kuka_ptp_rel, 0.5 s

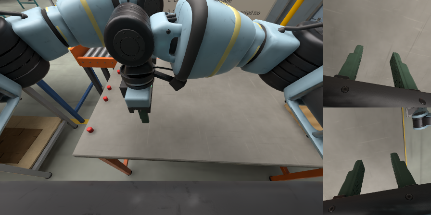R joints 126 6 -82 101 99 -97 7, 395 46 194, 0 -1 -100, -100 2 0, 45. L joints 128 11 -89 70 97 -95 -31, 581 40 197, 1 0 -100, 100 0 1, 46. Torso joints 385. Base. Head 0 53. Camera 197 0 479, 60 0 -80, 0 -100 0

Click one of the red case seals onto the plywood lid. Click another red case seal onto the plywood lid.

R: PTP_REL {A1 0.00, A2 -0.07, A3 -0.02, A4 -0.09, A5 -0.01, A6 -0.01, A7 -0.02}
L: PTP_REL {A1 -0.01, A2 0.06, A3 0.00, A4 0.03, A5 0.00, A6 0.01, A7 -0.03}
SET_base({forward -0.1, left 78.3, turn_left 0.23})
